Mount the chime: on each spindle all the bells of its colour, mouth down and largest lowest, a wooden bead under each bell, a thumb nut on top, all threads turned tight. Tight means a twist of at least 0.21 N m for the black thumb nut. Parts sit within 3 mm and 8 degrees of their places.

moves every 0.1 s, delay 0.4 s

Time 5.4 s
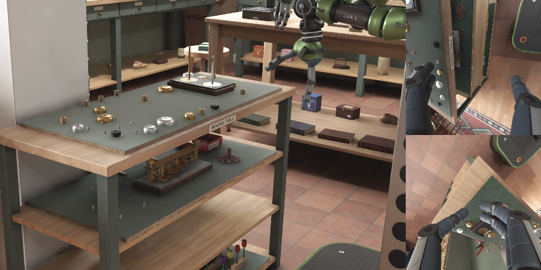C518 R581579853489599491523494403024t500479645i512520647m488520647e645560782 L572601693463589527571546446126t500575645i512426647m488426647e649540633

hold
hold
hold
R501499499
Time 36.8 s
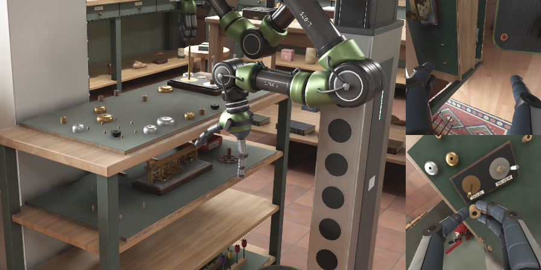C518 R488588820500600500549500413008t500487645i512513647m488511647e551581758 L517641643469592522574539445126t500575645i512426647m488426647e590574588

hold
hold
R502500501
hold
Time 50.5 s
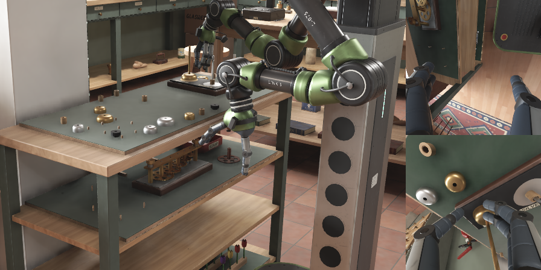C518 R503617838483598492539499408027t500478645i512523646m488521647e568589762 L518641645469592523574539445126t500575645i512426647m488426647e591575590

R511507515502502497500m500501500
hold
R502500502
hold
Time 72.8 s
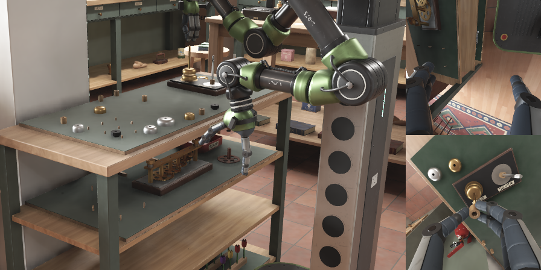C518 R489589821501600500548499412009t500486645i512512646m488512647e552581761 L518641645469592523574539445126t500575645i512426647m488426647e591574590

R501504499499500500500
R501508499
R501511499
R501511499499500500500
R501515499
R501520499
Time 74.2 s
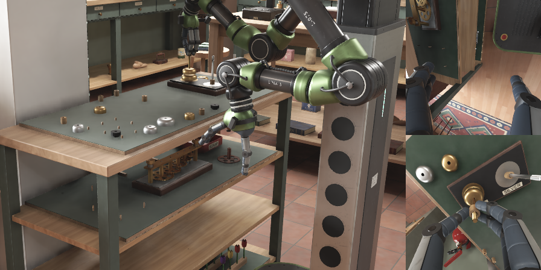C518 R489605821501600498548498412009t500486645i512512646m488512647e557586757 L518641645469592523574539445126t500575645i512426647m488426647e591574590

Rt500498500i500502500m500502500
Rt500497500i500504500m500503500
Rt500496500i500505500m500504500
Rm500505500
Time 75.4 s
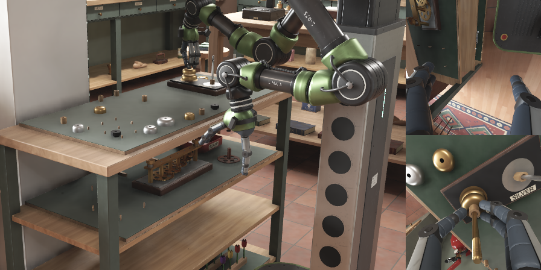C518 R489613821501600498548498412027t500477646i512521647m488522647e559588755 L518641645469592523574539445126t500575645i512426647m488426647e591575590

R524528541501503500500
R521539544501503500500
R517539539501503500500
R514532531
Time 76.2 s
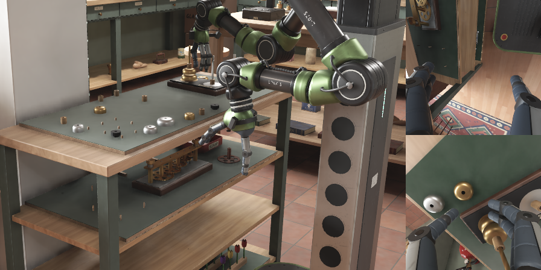C518 R501621840501600498544498410051t500465646i512533647m488533647e563586763 L518641645469592523574539445126t500575645i512426647m488426647e591575591

hold
hold
R501509499
R501518499
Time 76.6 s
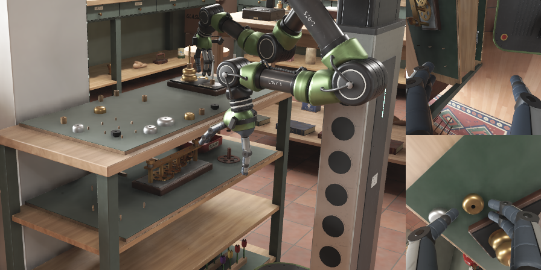C518 R503625844501600499543499410051t500465646i512533647m488533647e564586764 L518641645469592523574539445126t500575645i512426647m488426647e591574590

R501521498
R501516499
R501509499
hold
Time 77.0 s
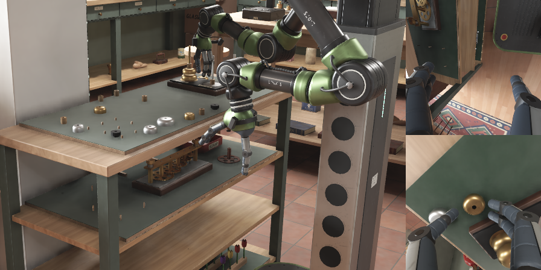C518 R503627844501600499543499410051t500465646i512533647m488533647e564586763 L518641645469592523574539445126t500575645i512426647m488426647e591574590

Rm500500499
hold
hold
R501502499500500500500
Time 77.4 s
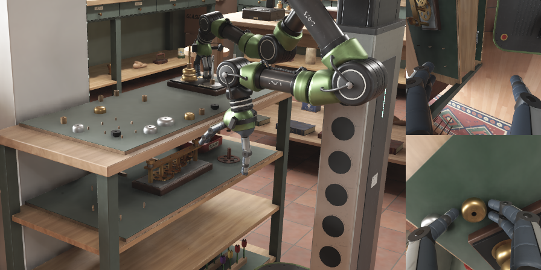C518 R503631844501600499543499410050t500466646i512533647m488533647e565587763 L518641645469592523574539445126t500575645i512426647m488426647e591574590

R501502499501500500500t500504500i500495500m500496500
Rt500505500
Rm500495500
Rt500505500i500495500m500495500
Rt500505500i500495500m500495500
Rt500505500m500495500
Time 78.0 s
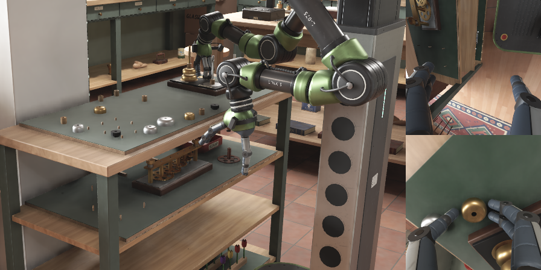C518 R503631844500600500543500410049t500467646i512533647m488532646e565587762 L518641645469592523574539445126t500575645i512426647m488426647e591575590

Rt500502500i500498500m500499500
Rt500505498i500497499m500496499
R501501499t500507498i500496499m500495499
R501498499
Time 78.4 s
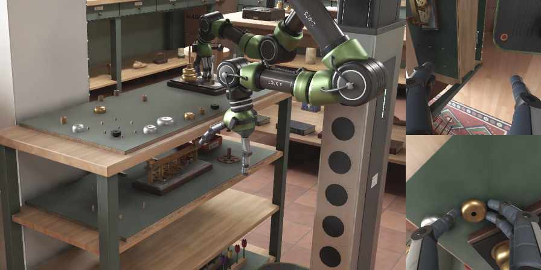C518 R503631844501600500543500410042t500471646i512532647m488528647e565587762 L518641645469592523574539445126t500575645i512426647m488426647e591575590

R500492499i500496499m500494499
R500482499t500506499
R500469499
R499452497t500504499i500499500m500494499
R498437495500499500500
R495426490500498500500t500505499i500498500
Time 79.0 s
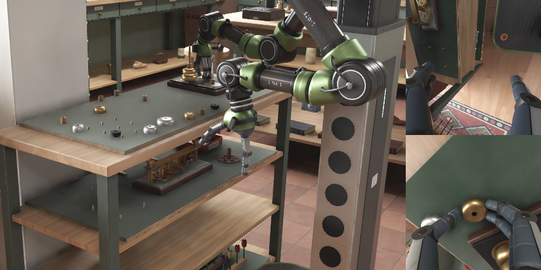C518 R503631844501600500543500410039t500473645i512529646m488528647e565587763 L518641645469592523574539445126t500575645i512426647m488426647e591575590

R492421484t500506499i500497500m500493499
R486425475500498500500
R481436466500498500500m500493498
R475456457500497500500i500497499
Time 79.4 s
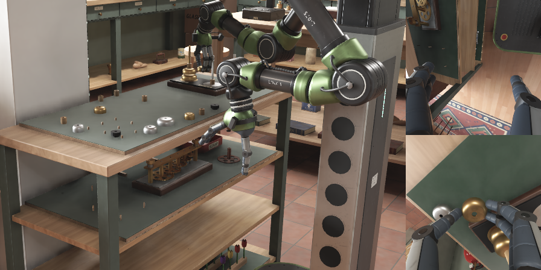C518 R502615843500600500544500410039t500472645i512529646m488528647e563585765 L518641645469592523574539445126t500575645i512426647m488426647e591574590

R473476454
R476492458
R482501467499499500500
R489503480
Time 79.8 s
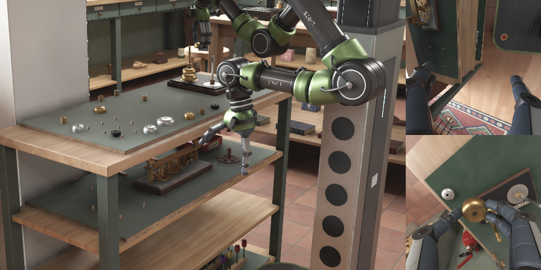C518 R498592835500600501546501411038t500473645i512529647m488527647e556581765 L518641645469592523574539445126t500575645i512426647m488426647e591574590

hold
hold
hold
R501500499
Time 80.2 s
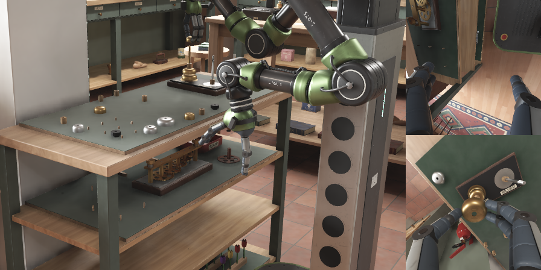C518 R490589822500600501548501412038t500472645i512528646m488527646e553582760 L518641645469592523574539445126t500575645i512426647m488426647e591574590

hold
hold
R501507500
R500514500
R500517500
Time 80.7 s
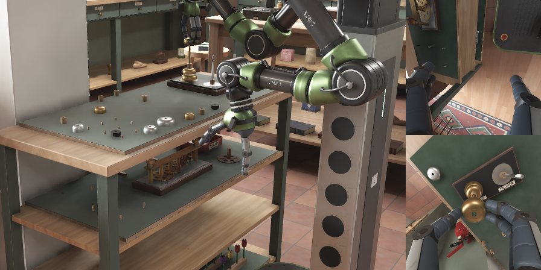C518 R489590821500600500548500412038t500472645i512528646m488527646e553582760 L518641645469592523574539445126t500575645i512426647m488426647e591574590

R500515499t500505499i500498500m500494499
R501512499t500504499i500499500m500495499
R501512499
R501517499
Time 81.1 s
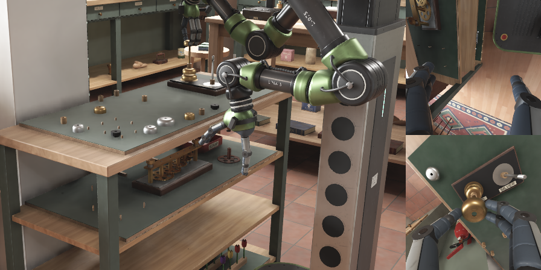C518 R489593821500600500548500412038t500472645i512528646m488527646e554583759 L518641645469592523574539445126t500575645i512426647m488426647e591574590

R501524499
R501531499
R501533499
R501531499
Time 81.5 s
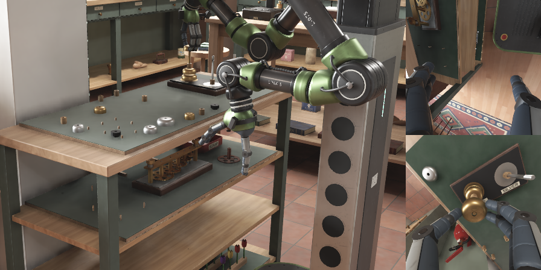C518 R489598821500600500548500412039t500472645i512529646m488527647e556585758 L518641645469592523574539445126t500575645i512426647m488426647e591574590

R500524500t500503499m500496499
R500516500t500501500i500499500m500499500
Rt500499500i500501500m500501500
Rt500498500i500502500m500502500
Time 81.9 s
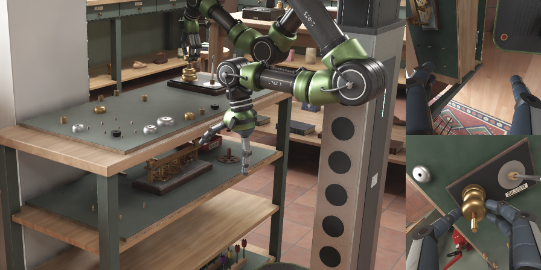C518 R489608821500600500548500412039t500472645i512529646m488527647e559588755 L518641645469592523574539445126t500575645i512426647m488426647e591574590

R501500499t500497500i500504500m500503500
Rt500495500i500505500m500504500
Ri500503500m500504500
Rt500497500i500501500
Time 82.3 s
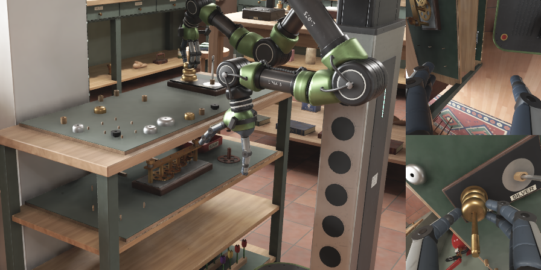C518 R489613821500600500548500412041t500471645i512530646m488529647e560588754 L518641645469592523574539445126t500575645i512426647m488426647e591574590

hold
R500494498t500494500i500505500m500506500
R500485496m500505500
R498476486
R496471471500501500500
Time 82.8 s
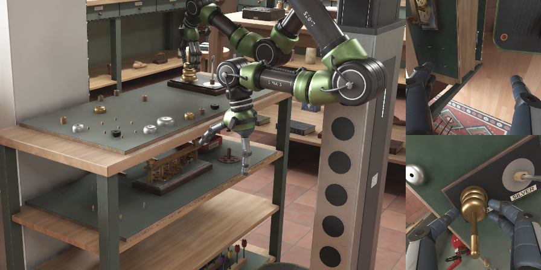C518 R489613821500600500548500412050t500466645i512533646m488533647e560589754 L518641645469592523574539445126t500575645i512426647m488426647e591575590

R493474451
R491482433
R489492421499501500500
R489501415
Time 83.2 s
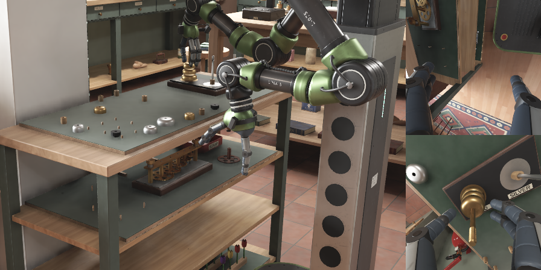C518 R489608818500600500548500412059t500461645i512538646m488537647e559588753 L518641645469592523574539445126t500575645i512426647m488426647e591575590

R488507414499501499500
R488512414499501499500
R488515414
R488518415499501500500
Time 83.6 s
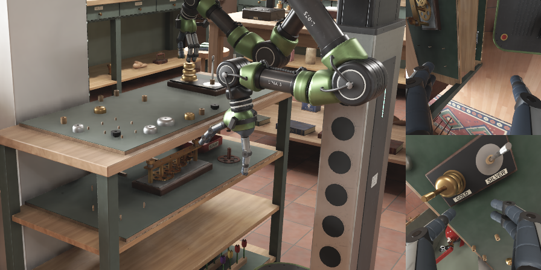C518 R486603797500600500547500412060t500461645i512538646m488538647e559592743 L518641645469592523574539445126t500575645i512426647m488426647e591575590

R488519415499501500500
R489521415499501500500
R488521415499501500500
R489522416
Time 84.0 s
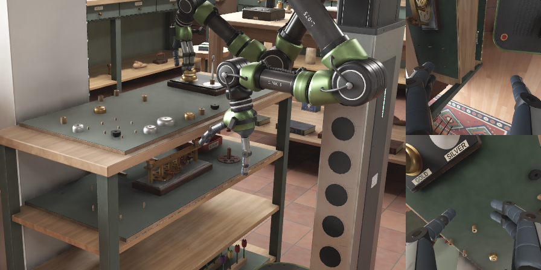C518 R483607769500600500546500411060t500461645i512538646m488538647e562595732 L518641645469592523574539445126t500575645i512426647m488426647e591575590

R488522416499501500500
R489522416
R489521418499501500500
R490519423
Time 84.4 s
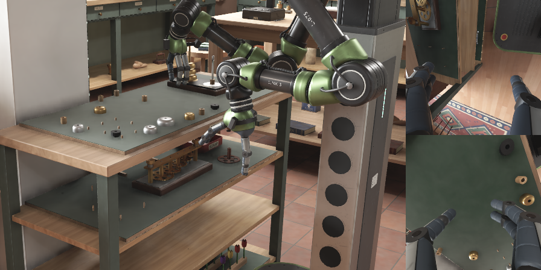C518 R479614741501600500545499411060t500461645i512538646m488538647e564596723 L518641645469592523574539445126t500575645i512426647m488426647e591575590

R491516434500501500500
R493511449
R496507467
R498503483
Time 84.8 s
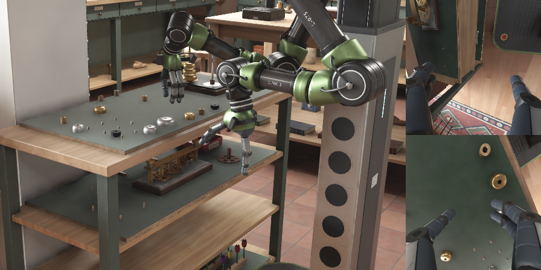C518 R476621714501600499544499410060t500461645i512538646m488538647e562595714 L518641645469592523574539445126t500575645i512426647m488426647e591575590

R500501493
hold
hold
hold
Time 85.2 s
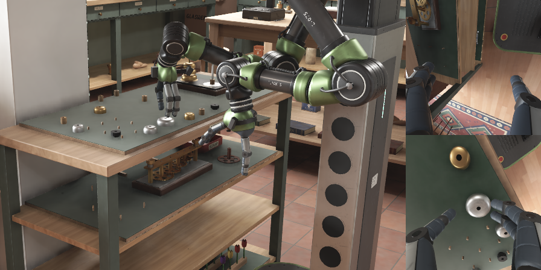C518 R474625697501600500543499410060t500461645i512538646m488538647e560593709 L518641645469592523574539445126t500575645i512426647m488426647e591575590

R501509501499500501500
R501519502
R502522502
R501517502
R501510501
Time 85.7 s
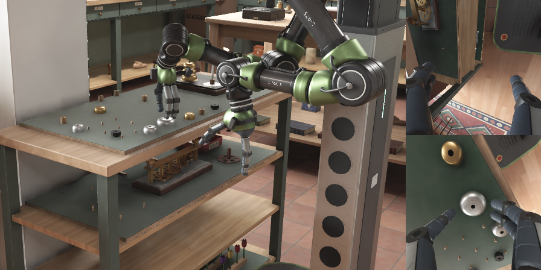C518 R474625696501600499543499410060t500461645i512538646m488538647e560593709 L518641645469592523574539445126t500575645i512426647m488426647e591575590

hold
hold
hold
R501501500500500500500
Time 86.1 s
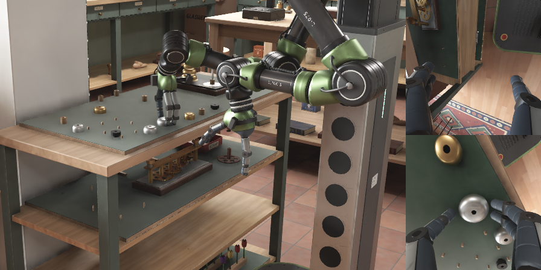C518 R474631697500600499543499410060t500461645i512538646m488538647e561594710 L518641645469592523574539445126t500575645i512426647m488426647e591575590

R501501500501500500500t500504500i500496500m500496500
Rt500505500i500495500m500495500
hold
Rt500505500i500495500m500495500
Rt500505500i500495500m500495500
